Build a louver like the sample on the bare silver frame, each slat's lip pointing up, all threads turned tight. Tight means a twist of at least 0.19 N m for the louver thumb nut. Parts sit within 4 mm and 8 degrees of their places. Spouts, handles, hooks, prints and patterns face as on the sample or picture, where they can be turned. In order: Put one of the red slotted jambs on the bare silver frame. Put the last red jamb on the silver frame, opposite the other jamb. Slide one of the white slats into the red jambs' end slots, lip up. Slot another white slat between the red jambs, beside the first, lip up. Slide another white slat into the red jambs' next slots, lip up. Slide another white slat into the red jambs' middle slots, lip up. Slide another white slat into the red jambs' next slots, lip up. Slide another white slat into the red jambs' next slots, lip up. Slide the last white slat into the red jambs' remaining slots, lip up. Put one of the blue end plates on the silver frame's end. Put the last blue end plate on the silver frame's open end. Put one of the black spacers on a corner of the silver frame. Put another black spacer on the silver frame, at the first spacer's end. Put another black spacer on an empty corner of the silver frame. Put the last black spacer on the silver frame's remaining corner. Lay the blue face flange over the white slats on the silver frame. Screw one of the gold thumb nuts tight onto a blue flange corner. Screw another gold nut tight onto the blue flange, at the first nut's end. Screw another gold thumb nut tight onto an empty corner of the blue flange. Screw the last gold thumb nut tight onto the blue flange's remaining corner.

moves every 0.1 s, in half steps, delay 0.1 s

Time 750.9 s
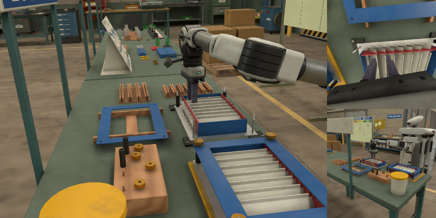C521 R521593508500600501472499596027e556540424

R436498402
R436498402
R436500402
R436500400
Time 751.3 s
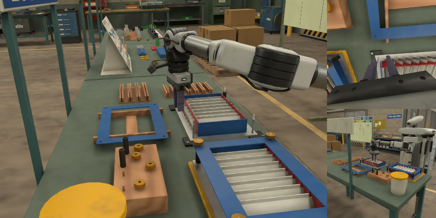C521 R508593488500600500472500596027e559542414

R436498400
R434498402
R434498402
R436498402
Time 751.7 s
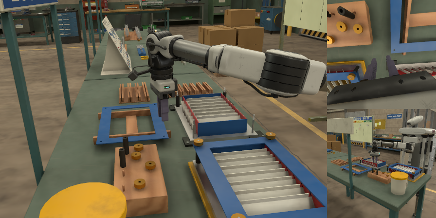C521 R495593468500600500472500596027e561543407

R436498402
R436498400
R436498402
R437498405
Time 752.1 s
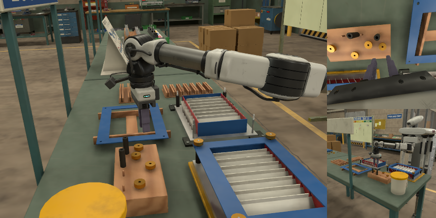C521 R481593448500600500472500596027e561545407

R445500420
R459500439
R474500465
R486498483
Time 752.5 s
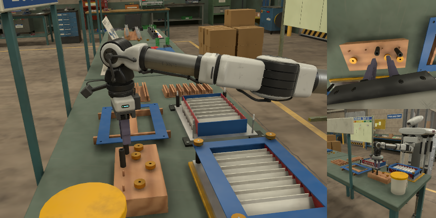C521 R471593431501600501472500596027e558547413

hold
hold
hold
R500512500
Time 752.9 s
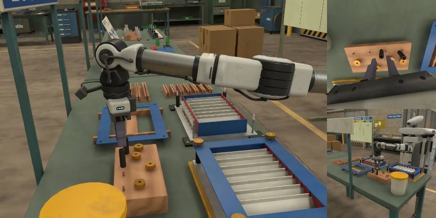C521 R469592429500600500472500596027e557547415

R500524500
R500540500
R500544500
R500542500
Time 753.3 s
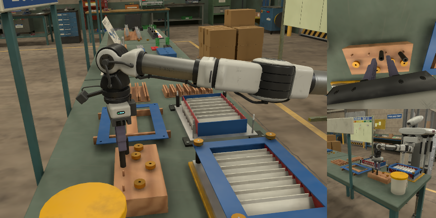C521 R469596429500600500472500596027e557549413

R500530500
R500516500
hold
hold
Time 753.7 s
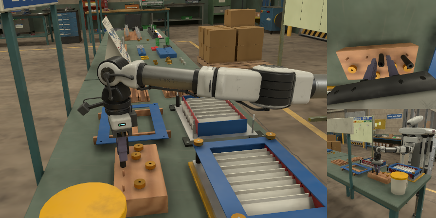C521 R469603429500600500472500596027e557552412

R500500500500502500472
hold
R500500500500500500500
hold
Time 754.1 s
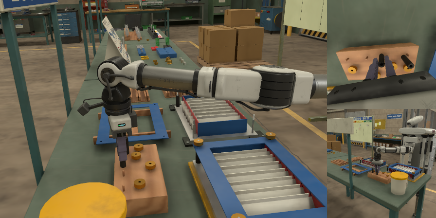C521 R469603429500600500473500596015e557552412

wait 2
R500496500
R500480500
R501458503
R510434513
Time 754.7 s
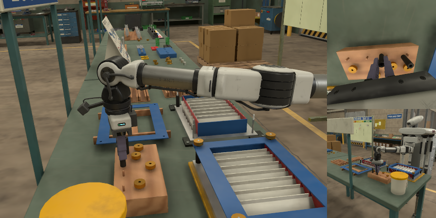C521 R469602429500600500472500596014e557551412

R524422526
R544442550
R565474572
R577500584
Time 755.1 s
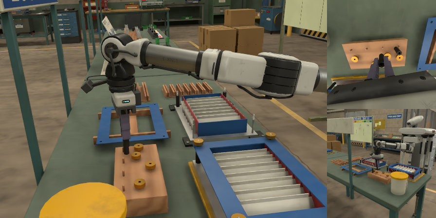C521 R473589434500600500472500596014e560544411

R580504587
R579506589
R579508589e509500484
R579508589
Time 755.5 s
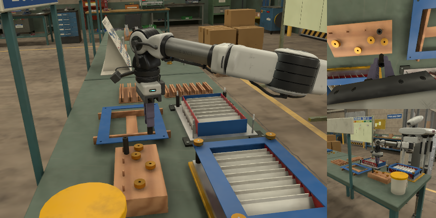C521 R489589451499600500472500596014e565542403

R578508586
R578506586
R577506588
R574506585
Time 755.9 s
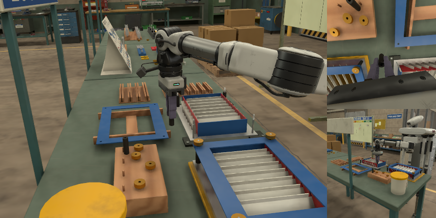C521 R505590469500600500472500596014e565541402

R571506579
R556504561
R538502543
R520502524
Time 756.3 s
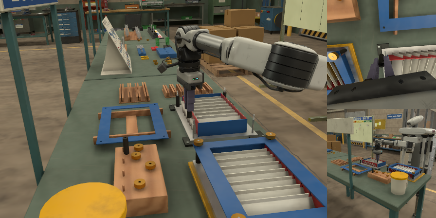C521 R519591484500600500472500596014e564539406

R509502510
R503500503
hold
hold
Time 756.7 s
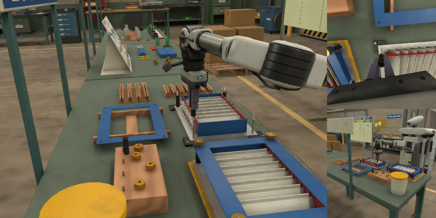C521 R521591488500600500472500596014e563539407

hold
R498510499
R498522499499500502500
R500526500
R500522500
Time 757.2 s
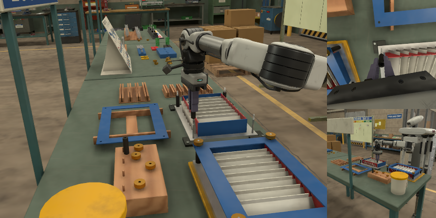C521 R521594488499600500472500596014e563539407

hold
R500504500
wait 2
R500514500
R500528500
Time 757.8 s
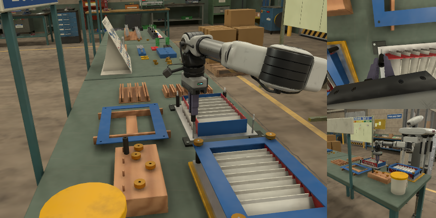C521 R521596488499600500472500596014e563541407

R500540500
R500546500
R500550500
R501550498
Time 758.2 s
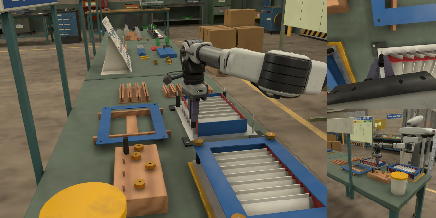C521 R521604488499600500472500596014e562544407

R500540500
R500528500
R500512500
hold
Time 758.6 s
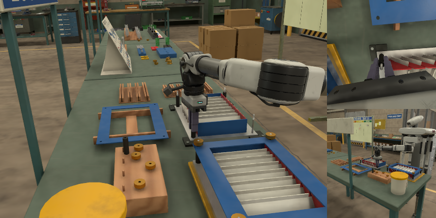C521 R521612488499600500472500596014e561548406

hold
R500500500500500500510
hold
hold
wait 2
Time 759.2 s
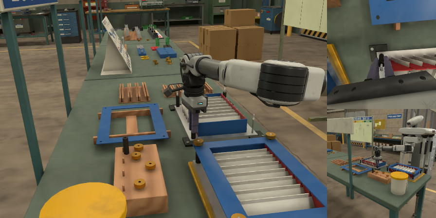C521 R521612488499600500472500596020e561548406

hold
R500496500
R500480500
R500458500
R495428496e506474501
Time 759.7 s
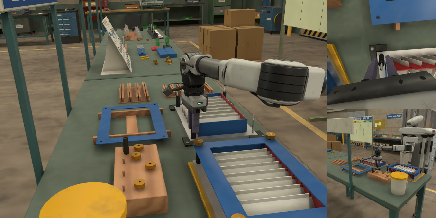C521 R521611488499600500472500596024e561547406

R485410489500502500503
R457426468500506500500
R428458445500512500500
R409486428501514498500
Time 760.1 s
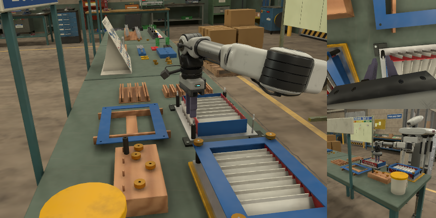C521 R518596485499600500474500597027e563541406

R406494426501514498500
R406496426500514500500
R407496427499514502500
R406498426499514502500
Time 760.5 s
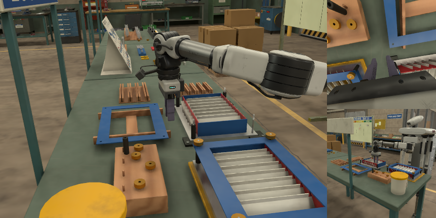C521 R499593470500600501484499599027e562543406

R406498426499516502500
R407496429500516500500
R413496434500514500500
R429498447499510502500
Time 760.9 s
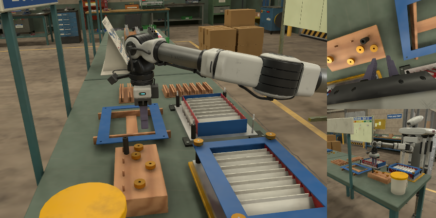C521 R480593455500600501494499600027e559546412

R451498461499506502500
R472498479499504502500
R487498490
hold
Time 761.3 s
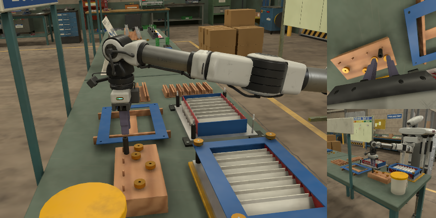C521 R470592447501600501499499600027e555547420

R498500499
hold
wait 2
R500512500
R500526500
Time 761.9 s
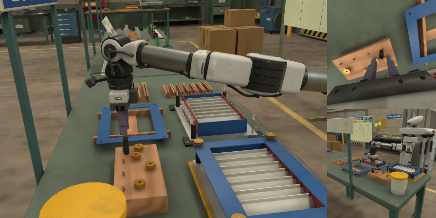C521 R469592447500600501500499600027e555547421

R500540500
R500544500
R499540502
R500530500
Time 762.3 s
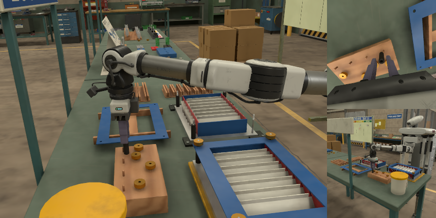C521 R469600447500600501500499600027e555550419

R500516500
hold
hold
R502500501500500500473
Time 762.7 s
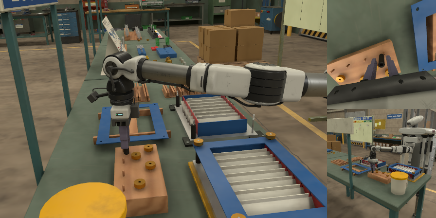C521 R469603447500600501500499600027e555552418

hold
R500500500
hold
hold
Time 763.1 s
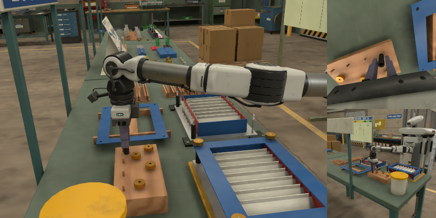C521 R469603447500600501500499600016e555552418

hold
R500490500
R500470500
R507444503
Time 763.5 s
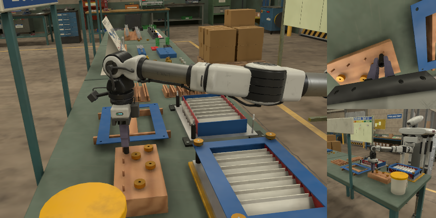C521 R469602447500600501500499600014e555552418

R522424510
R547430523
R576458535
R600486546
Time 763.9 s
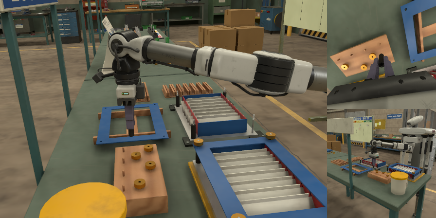C521 R475589450499600501500499600014e557545416

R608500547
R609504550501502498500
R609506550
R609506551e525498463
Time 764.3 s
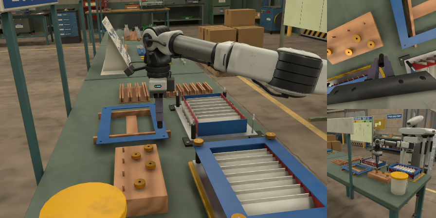C521 R496588459499600500501500600014e565541402

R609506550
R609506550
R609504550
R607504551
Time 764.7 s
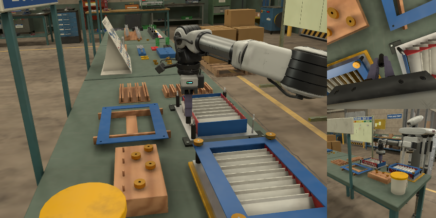C521 R518589469499600500501500600014e570540395

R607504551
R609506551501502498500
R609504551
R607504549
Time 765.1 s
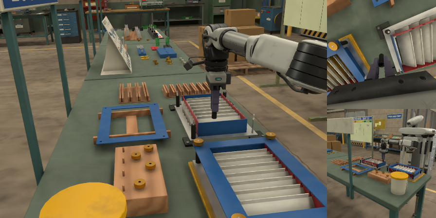C521 R540590479499600500502500600014e572537394

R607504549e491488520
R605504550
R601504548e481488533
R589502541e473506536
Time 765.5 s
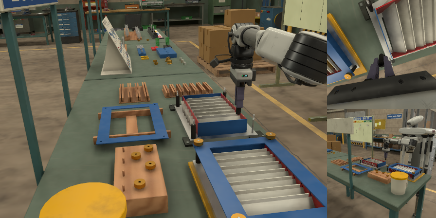C521 R561591489499600500502500600014e571534398

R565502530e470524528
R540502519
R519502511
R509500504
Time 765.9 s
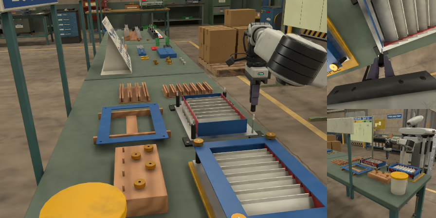C521 R573592494500600501502499600014e566536403

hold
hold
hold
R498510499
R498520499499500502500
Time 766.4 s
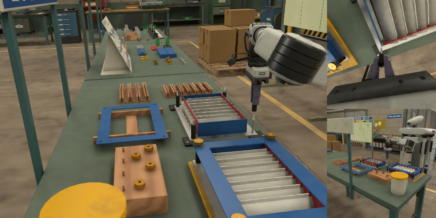C521 R574592495500600501502499600014e566535404

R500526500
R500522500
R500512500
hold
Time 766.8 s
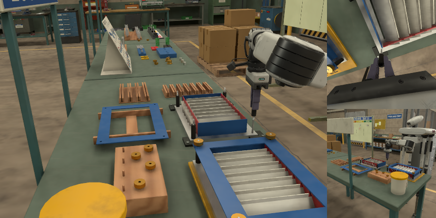C521 R574596494499600500502500600014e566536404

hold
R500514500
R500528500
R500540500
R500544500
